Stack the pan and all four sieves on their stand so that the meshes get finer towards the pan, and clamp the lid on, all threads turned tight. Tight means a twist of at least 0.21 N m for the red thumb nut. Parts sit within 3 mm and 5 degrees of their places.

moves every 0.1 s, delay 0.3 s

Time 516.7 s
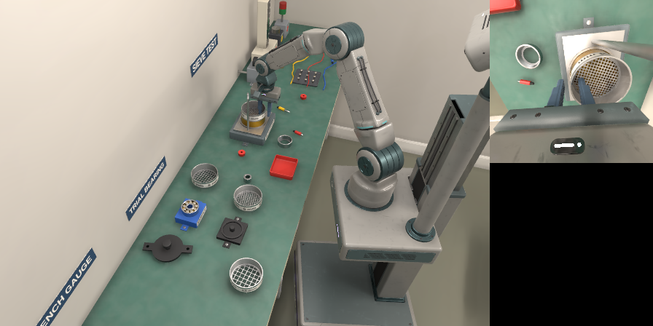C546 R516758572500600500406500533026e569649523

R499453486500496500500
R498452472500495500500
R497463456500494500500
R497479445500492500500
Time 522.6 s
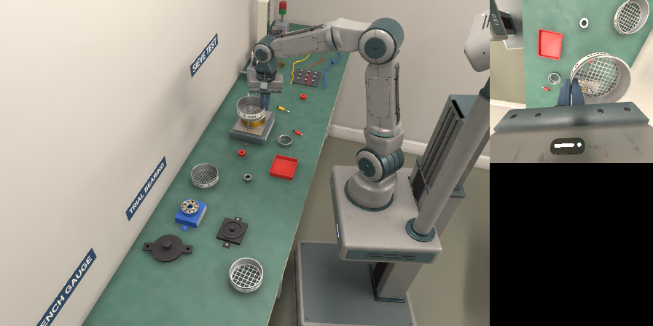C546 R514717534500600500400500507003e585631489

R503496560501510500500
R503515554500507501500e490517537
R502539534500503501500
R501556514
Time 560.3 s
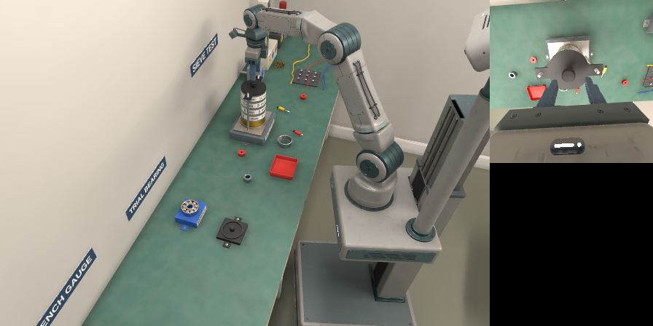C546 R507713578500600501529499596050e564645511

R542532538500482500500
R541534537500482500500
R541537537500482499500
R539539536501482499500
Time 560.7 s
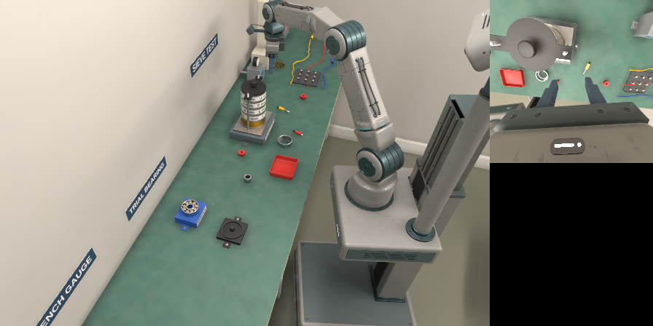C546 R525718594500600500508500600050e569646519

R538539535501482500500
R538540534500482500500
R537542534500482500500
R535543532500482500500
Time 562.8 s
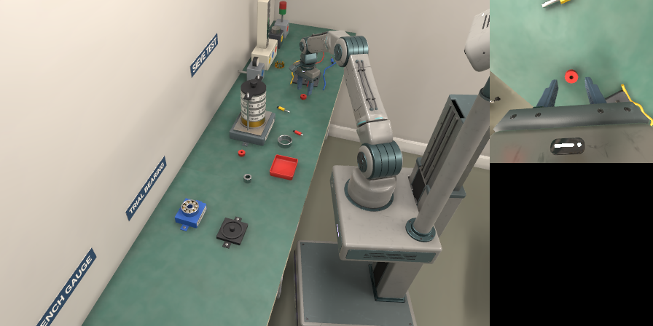C546 R564772630500600500435500576050e585676553

R500506500
hold
hold
hold
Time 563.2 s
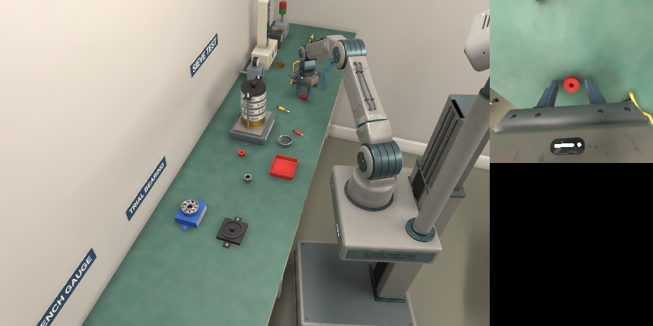C546 R564779630500600500435500576050e585679555

R500499500500500500460
R500500500500500500460
R500500500501500500468
hold
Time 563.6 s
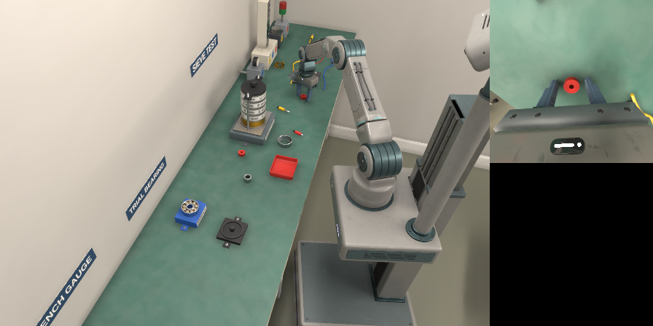C546 R564780629500600500435500576050e585679555

hold
hold
R500491500
R500480500500499500500
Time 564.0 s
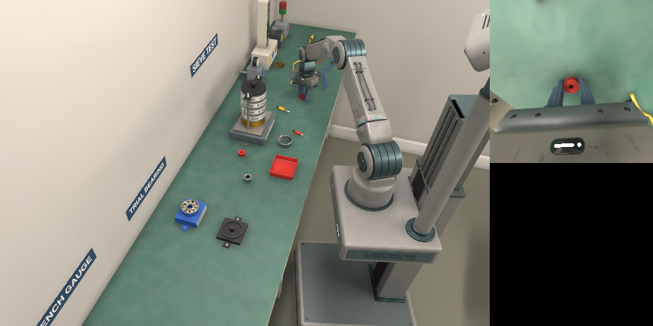C546 R564780629500600501435500576026e585679555

R497468497500496500500
R492460494499492500500
R482453488499487500500
R474449482500483500500
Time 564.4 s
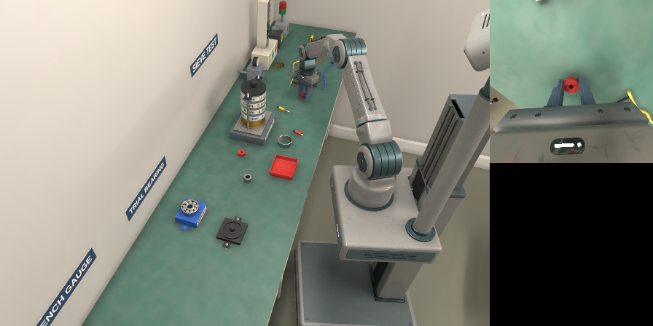C546 R564776630500600501435500576026e585677554

R468448477500478500500
R465450474500475500500
R463453474500473500500
R462455473500472499500
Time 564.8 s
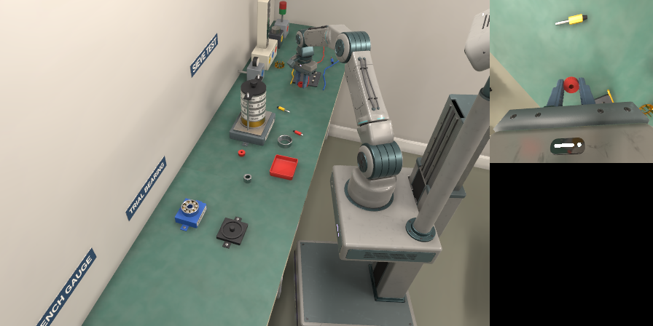C546 R557758625500600500423500563026e584667548

R461456472500472500500
R460457471500473500500
R460458471500473500500
R460460472499472500500
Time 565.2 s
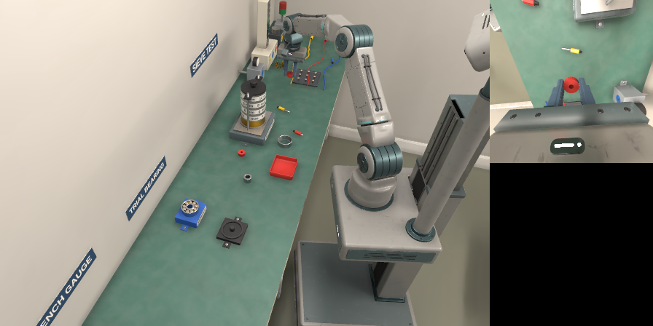C546 R542738614500600501404500530026e581657539

R463464474499472500500
R467470476500474500500
R471477479500477500500
R476485483500480500500
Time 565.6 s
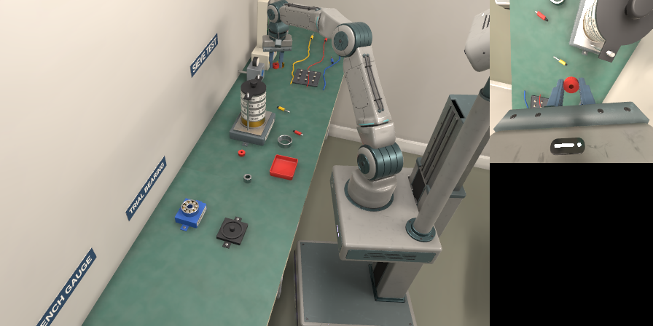C546 R525720602500600501401500489026e577653532

R483495488500485500500
R490503493500490500500
R496504497500495500500
hold
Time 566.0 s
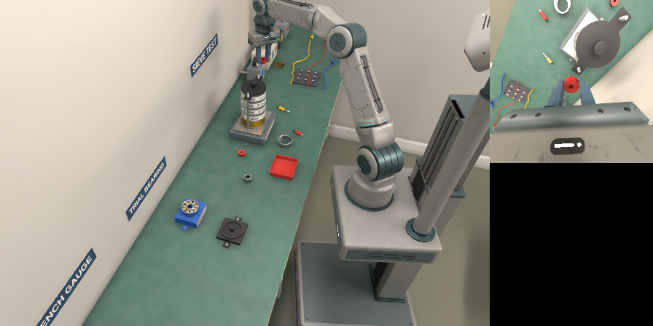C546 R513710593500600501410500456026e573652529

hold
hold
R499501500
R499504499
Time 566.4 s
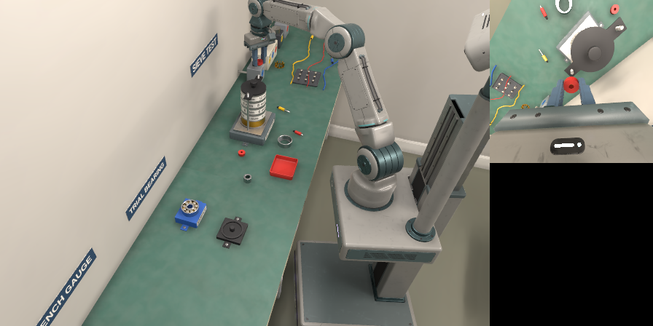C546 R510711592500600501415500448026e572652529

R499506499
R500506500
R500505500
R500505500
R500505500
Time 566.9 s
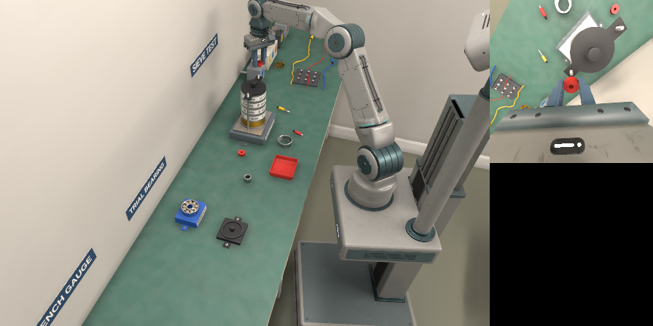C546 R510712591500600501415500448026e572652529

R500506500
R500506500
R500506500
R500505500
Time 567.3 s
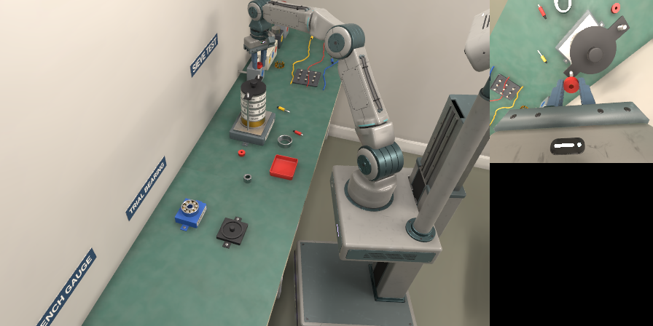C546 R510714591500600501415500448026e572653529

R500506500
R500506499
R500506499
R500505500
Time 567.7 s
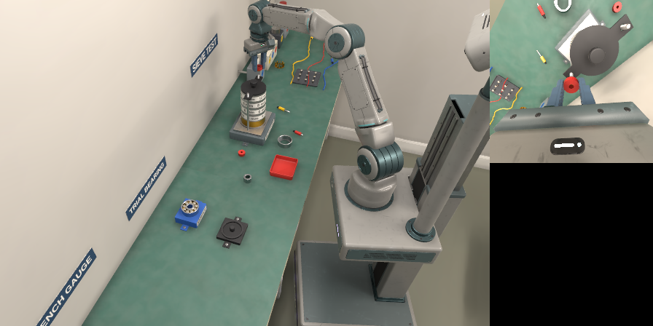C546 R510717592500600501414500448026e572653530

R500505500
R500505500
R500505500
R500506500
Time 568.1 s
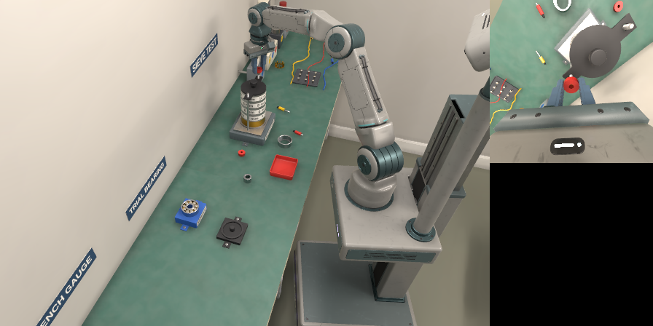C546 R510719591500600501414500448026e572653530

R500506500
R500506500
R500505500
R500505500
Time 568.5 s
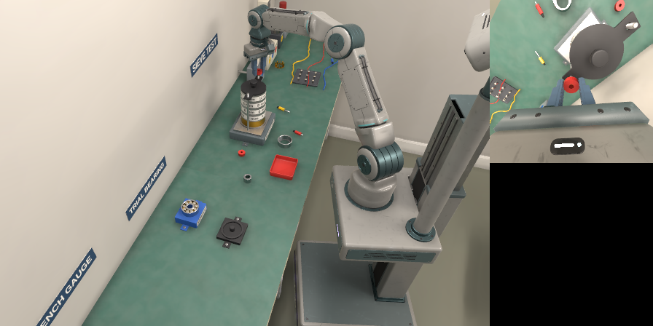C546 R510722591500600501414500448026e572653530

R500506500
R500505500
R500500500
hold
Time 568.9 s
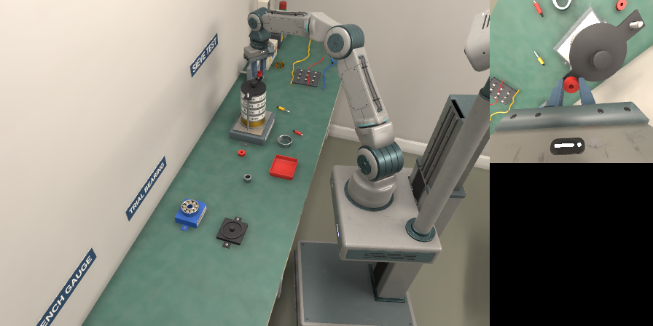C546 R510724591500600501414500448026e572654531

hold
hold
hold
hold
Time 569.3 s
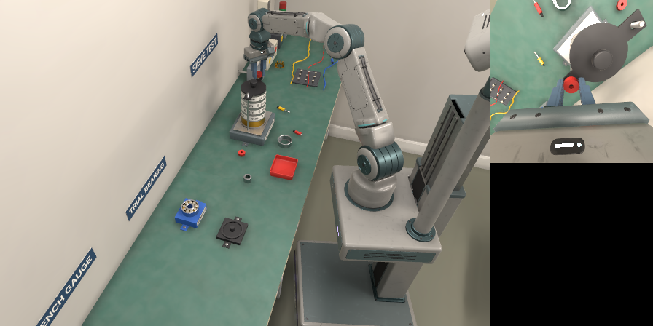C546 R510725591500600501414500448026e572654531

R500500500500516500500
R500500500499533501500
R500500500499547501500
R500500500499554501500
R500500500500557501500
R500500500500558501500
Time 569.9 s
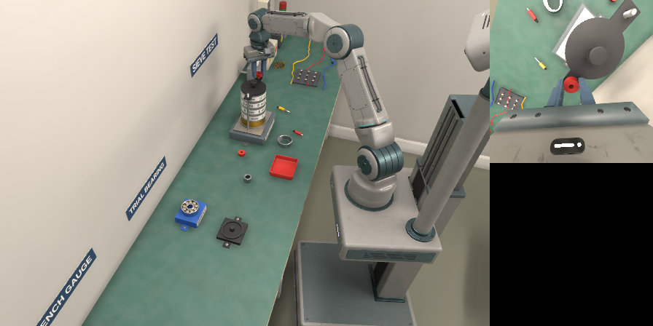C546 R510725591500600500405500469026e571653530

R500500500500558501500
R500500499500558501500
R500500499500558501500
R500500499500558501500
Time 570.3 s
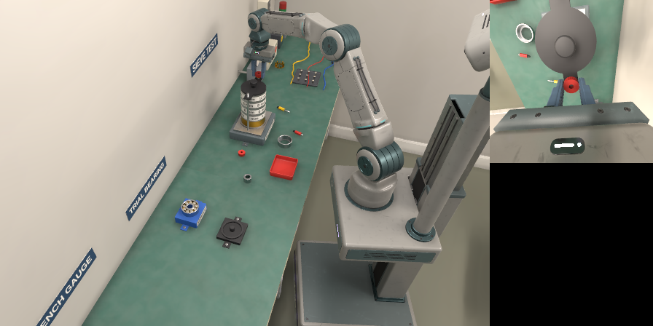C546 R510725591500600500411500546026e567653527

R500500499500558501500
R500500499500558500500
R500500499500558500500
R500501499500558500500
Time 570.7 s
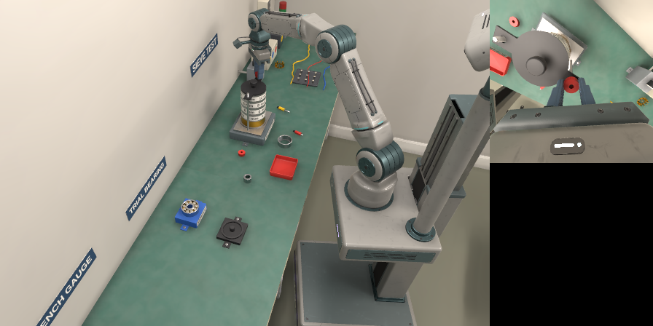C546 R510725592500600500475500597026e564652523

R500501499500558500500
R500501499500558500500
R500501499500558500500
R500501499500558501500
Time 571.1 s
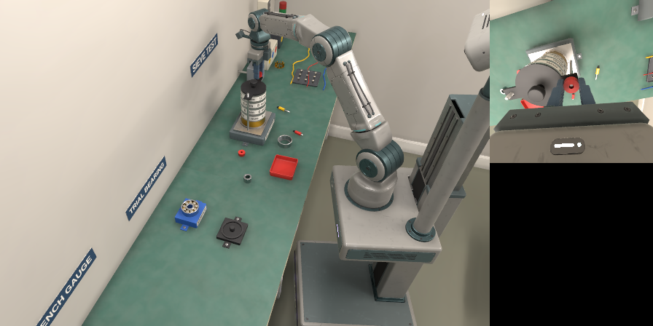C546 R510725592500600500555500583026e560652520

R500501499500558501500
R500501499499558501500
R500501498499558501500
R500501498500558501500
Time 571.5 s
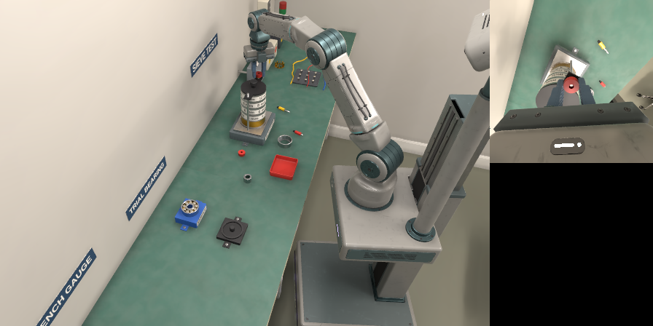C546 R510725592500600500599500514026e556653518

R500501498500558500500
R500501498500558500500
R500501498500558500500
R500501499500558501500
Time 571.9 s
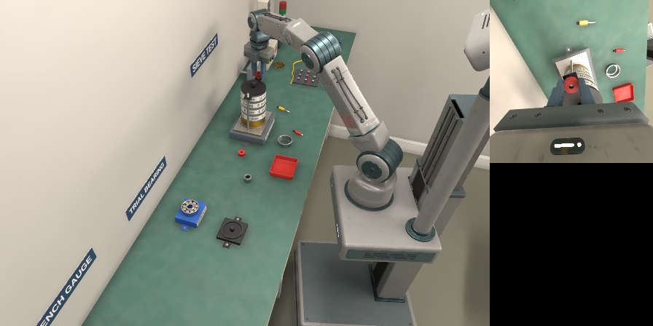C546 R510725592500600500577500436026e551654515

R500501499500558501500
R500501499500558500500
R500501499500558500500
R500501498500556500500
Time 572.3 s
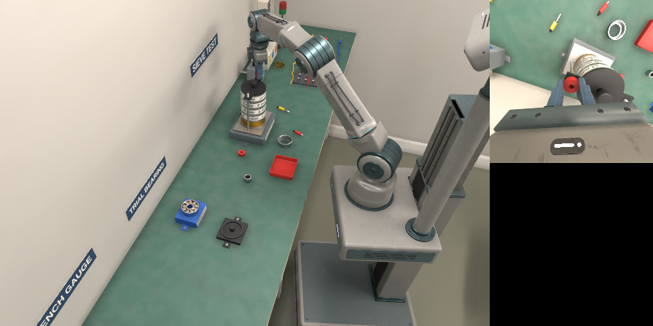C546 R510725592500600500504500400026e547656513

R500501498500544500500
R500501498500530500513
R500501498500516500500
hold
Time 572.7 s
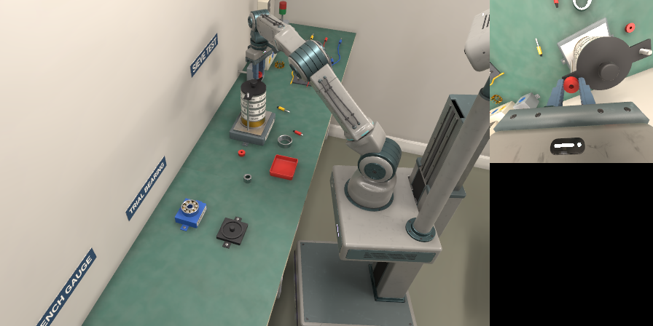C546 R510725592499600500429500430026e542658510

R500500501
hold
hold
hold
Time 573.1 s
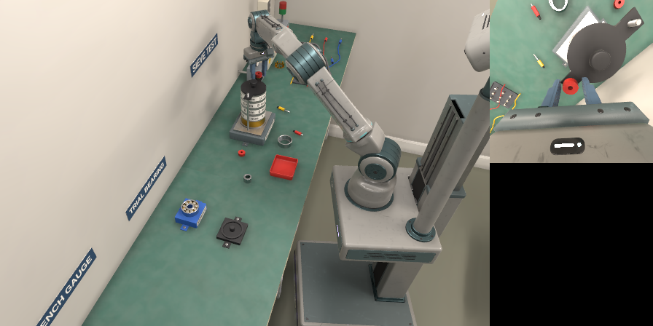C546 R510725591499600500412500453039e541659509

R500500500500483500500
R500500500500466500500
R500500500500452500500
R500500500500445499500
R500500500500442499500
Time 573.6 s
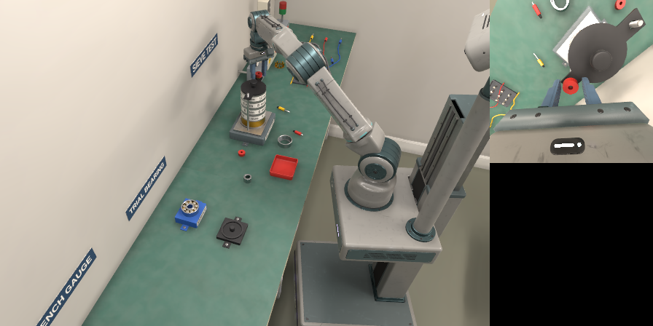C546 R510725591500600500416500445039e541659509

R500500500500442500500
R501500500499441500500
R501499500499441500500
R500500500500441500500
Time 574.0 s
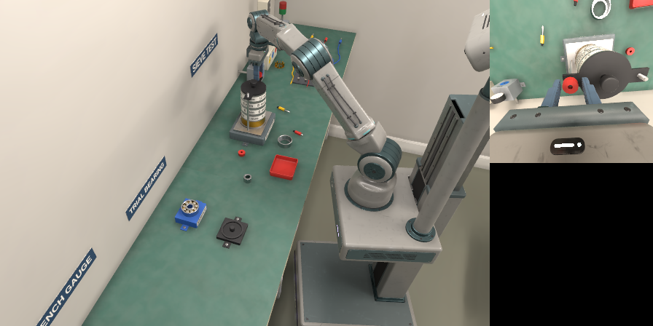C546 R510725591500600500476500403039e545657512

R500500500500441500500
R500500500500441500500
R500500500500441500500
R501500500500441500500
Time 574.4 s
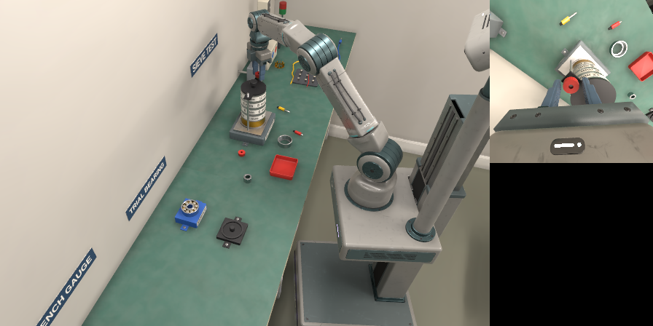C546 R510725591500600500557500418039e550655514

R501499500500442500500
R500500500500442500500
R499500500500441500500
R500500500500441499500
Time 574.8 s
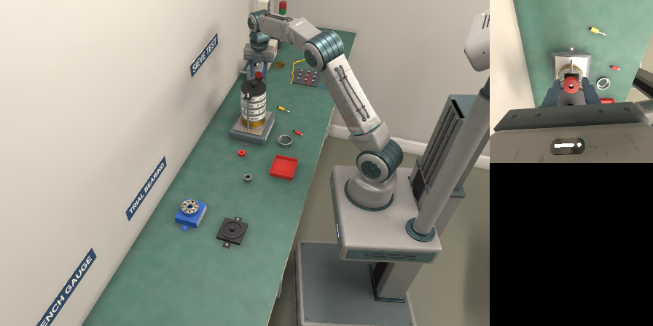C546 R510725591500600500599500489039e555653517

R500500501500441500500
R500500500500441500500
R500500500500441500500
R500500500500441500500
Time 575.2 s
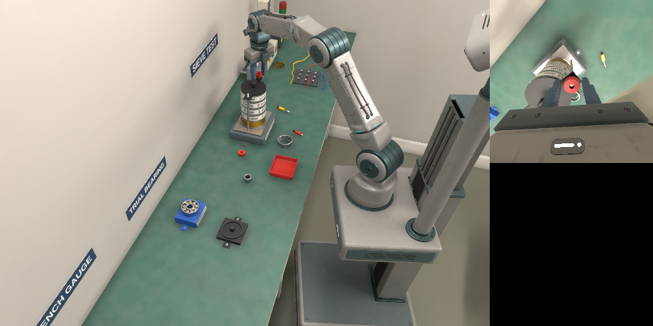C546 R510725591500600500574500567039e559652520

R500500500500441500500
R501500500500442500500
R500500500501442500500
R500500500501441500500
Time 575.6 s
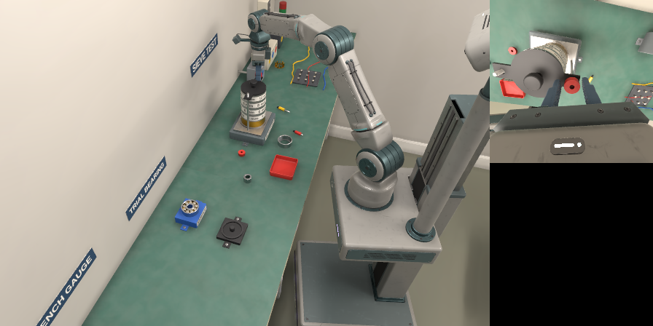C546 R510725591500600500498500600039e563652523

R500500500500441500500
R500500500500441500500
R500500500500441500500
R500500500500441500500
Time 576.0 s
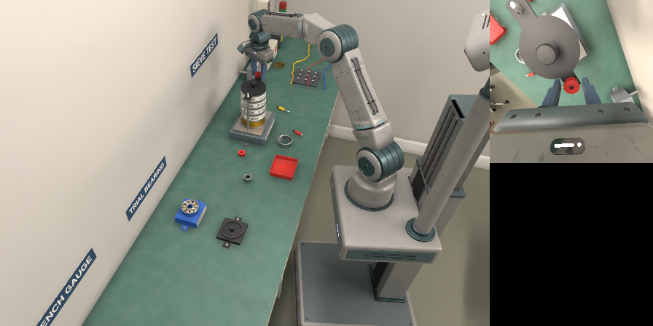C546 R510725591500600500424499564039e567652526

R500500500500444500500
R500500500500456500500
R500499499500470500461
R500500500500484500500
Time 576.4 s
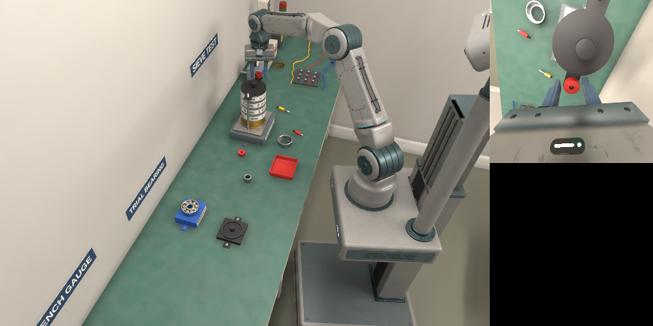C546 R510725591500600500401500485039e570653529

R500500500
hold
hold
hold
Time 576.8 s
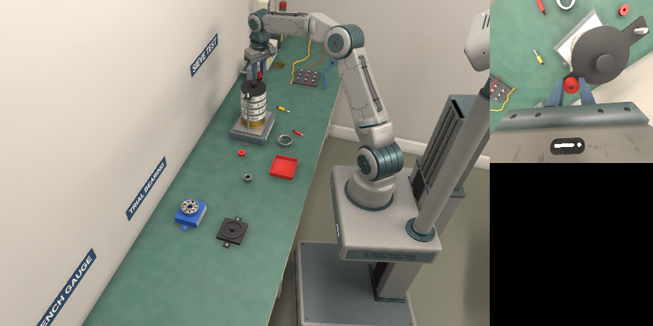C546 R510725591500600500419500441026e572654531

R500500500500517500500
R500500500500534500500
R500500500500548500500
R500500500500555500500
R500500500500558500500
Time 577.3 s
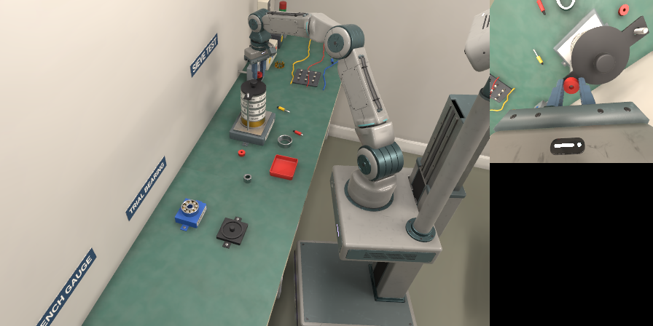C546 R510725591500600499415499447026e572654531

R500500500500559500500
R500500500500559500500
R500500500500559500500
R501500500500559500500
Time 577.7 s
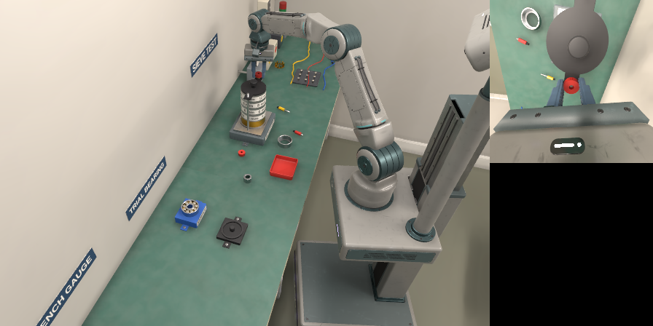C546 R510725591500600500402500520026e569653527

R501501499500559500500
R501501499500559500500
R501501499500559500500
R501501499500559500500
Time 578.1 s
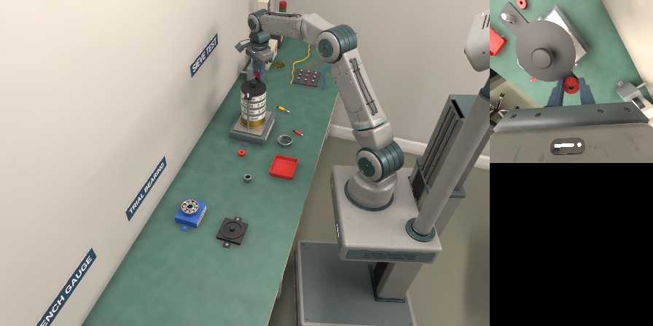C546 R510725591500600500450500587026e564652524

R501501499500559500500
R501501499500559500500
R501501499500560500500
R501501499500560500500
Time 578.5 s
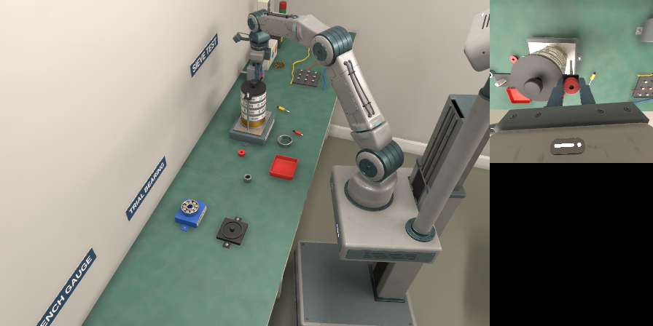C546 R510725592500600500532500595026e560652521

R501501498500559500500
R500501498500559500500
R500501498500559500500
R500501498500559500500
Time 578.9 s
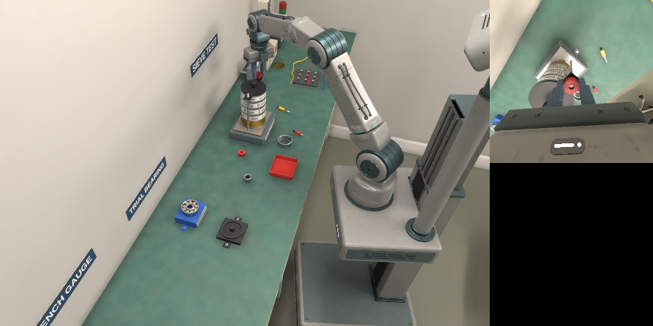C546 R510725592500600500596500527026e555653518

R500501498500559500500
R500501498501559500500
R500501498501559500500
R500501498501559500500
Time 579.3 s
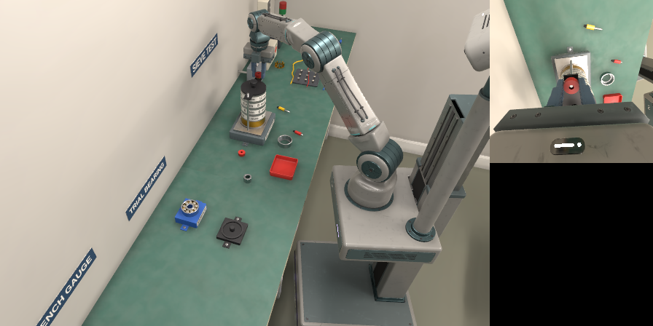C546 R510725592500600500589499455026e552654516

R500501498500559500500
R500501499500559500500
R500501499501559500500
R500501499501559500500
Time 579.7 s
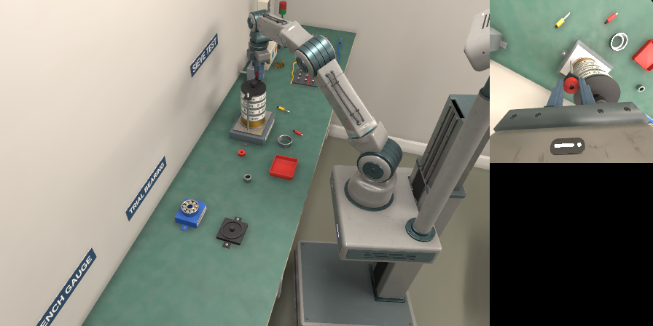C546 R510725592500600499524499403026e547656513

R500501499501557500500
R500501499501545500500
R500501499500530500513
R500501499500515500500
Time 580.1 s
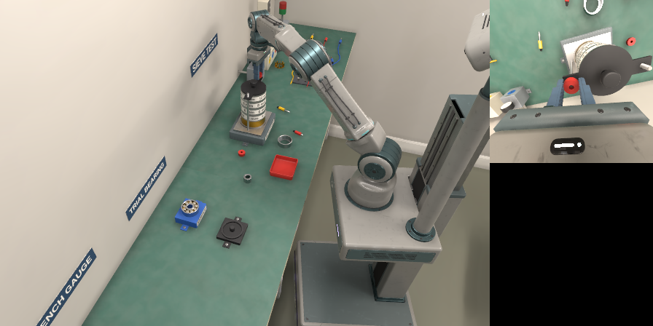C546 R510725592500600499443499418026e543658511

hold
hold
hold
R500500500500500500500
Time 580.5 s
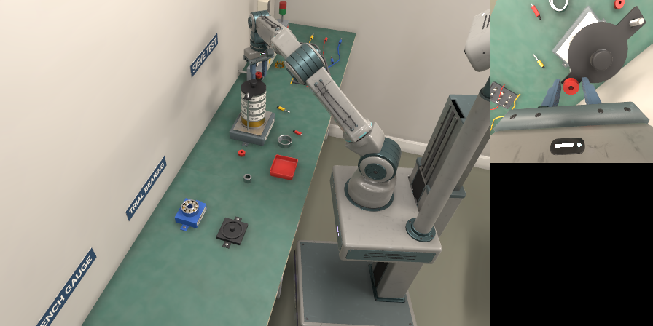C546 R510726591499600500412499453039e540660509

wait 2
R500500500500483500500
R500500500500466500500
R500500500500452500500
R500500500500445500500
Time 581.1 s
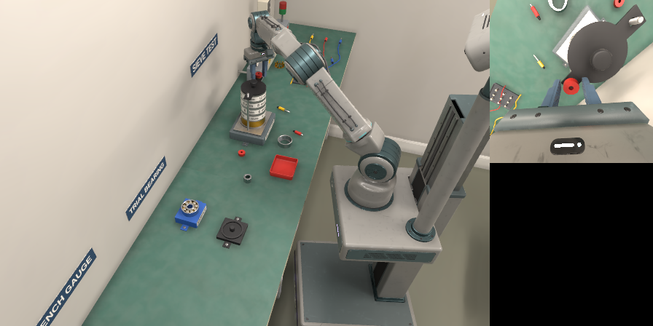C546 R510726591500600500412499452039e540660509

R500500500500442500500
R500499500500441500500
R500500500500441500500
R500500500500441500500
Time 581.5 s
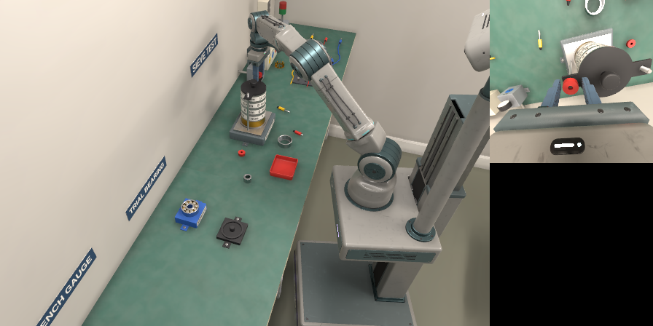C546 R510726591500600500465499406039e544658511

R501500500500441500500
R500499500500441500500
R500499500500441500500
R500500500500441500500
